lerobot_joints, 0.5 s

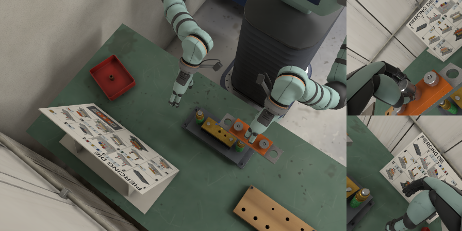R joints 70 33 -40 91 73 -112 89, 605 -91 180, 0 1 -100, 100 0 0, 66, tips 12 0 104, 18 79 105, 3 78 106. L joints 60 23 -10 100 66 -132 77, 602 165 244, 12 -2 -99, -99 -3 -12, 16, tips 12 -25 104, 19 -55 105, 3 -51 105. Torso joints 244. Base. Camera 957 218 1303, -23 -25 -94, -60 79 -6
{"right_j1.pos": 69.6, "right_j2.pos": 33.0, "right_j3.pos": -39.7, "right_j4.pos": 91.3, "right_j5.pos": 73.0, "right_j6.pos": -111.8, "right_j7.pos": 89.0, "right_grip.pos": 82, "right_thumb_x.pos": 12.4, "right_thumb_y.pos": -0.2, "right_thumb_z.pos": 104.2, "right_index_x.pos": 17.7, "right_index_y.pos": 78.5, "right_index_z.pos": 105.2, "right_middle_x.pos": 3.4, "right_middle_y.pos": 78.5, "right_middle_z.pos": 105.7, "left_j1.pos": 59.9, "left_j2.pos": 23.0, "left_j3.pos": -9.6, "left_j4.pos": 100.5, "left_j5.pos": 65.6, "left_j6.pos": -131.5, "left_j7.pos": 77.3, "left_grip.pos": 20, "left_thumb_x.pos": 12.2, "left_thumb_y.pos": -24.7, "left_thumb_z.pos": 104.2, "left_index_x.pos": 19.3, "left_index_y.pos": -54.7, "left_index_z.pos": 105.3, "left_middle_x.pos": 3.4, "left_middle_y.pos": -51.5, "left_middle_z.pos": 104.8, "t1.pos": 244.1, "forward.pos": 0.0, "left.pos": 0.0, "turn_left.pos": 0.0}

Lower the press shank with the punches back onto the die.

{"right_j1.pos": 63.6, "right_j2.pos": 43.8, "right_j3.pos": -34.2, "right_j4.pos": 95.9, "right_j5.pos": 76.6, "right_j6.pos": -108.0, "right_j7.pos": 80.0, "right_grip.pos": 82, "right_thumb_x.pos": 12.3, "right_thumb_y.pos": 0.0, "right_thumb_z.pos": 104.2, "right_index_x.pos": 17.8, "right_index_y.pos": 79.4, "right_index_z.pos": 105.5, "right_middle_x.pos": 3.0, "right_middle_y.pos": 78.8, "right_middle_z.pos": 105.8, "left_j1.pos": 64.4, "left_j2.pos": 13.5, "left_j3.pos": -18.1, "left_j4.pos": 96.4, "left_j5.pos": 56.6, "left_j6.pos": -130.8, "left_j7.pos": 85.9, "left_grip.pos": 1, "left_thumb_x.pos": 15.7, "left_thumb_y.pos": -50.1, "left_thumb_z.pos": 93.8, "left_index_x.pos": 17.2, "left_index_y.pos": -37.6, "left_index_z.pos": 98.7, "left_middle_x.pos": 3.9, "left_middle_y.pos": -44.3, "left_middle_z.pos": 101.4, "t1.pos": 244.7, "forward.pos": -0.1, "left.pos": 0.0, "turn_left.pos": 0.0}
